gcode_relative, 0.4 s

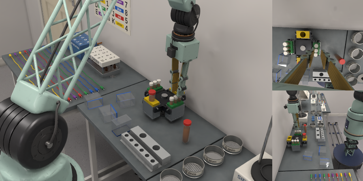R 718 227 178, -1 1 -100, -9 -100 -1, 30. Camera -90 -620 913, 48 69 -54, 82 -57 1

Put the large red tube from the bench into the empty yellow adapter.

G91 G1 X-21.8 Y-51.9 Z-0.1 A1.3 B2.7 C-27.2 S45.2
